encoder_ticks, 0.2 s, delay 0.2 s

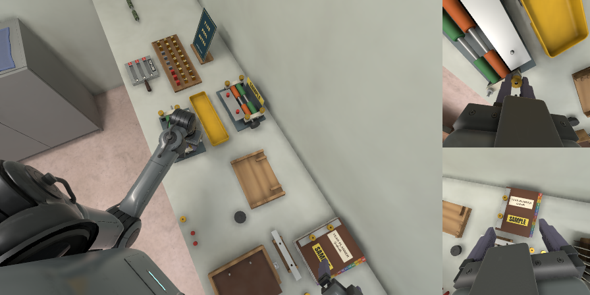R joints -34 -7 24 135 -44 -61 25, 329 -300 201, 57 0 -82, 0 -100 0, 94. L joints -8 -2 16 102 5 -94 1, 364 348 81, -1 0 -100, 37 -93 0, 22. Torso joints 595. Base. Head 42 69. Camera 201 37 901, 27 24 -93, 66 -75 0
1667,1972,2317,3589,1553,1352,2327,94,1953,2025,2227,3211,2107,976,2055,22,595,0,0,2048,2521,2830

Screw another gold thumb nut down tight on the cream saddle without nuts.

1671,1973,2320,3589,1546,1350,2333,94,1972,2001,2297,3198,1850,980,1664,0,594,0,0,2048,2520,2830
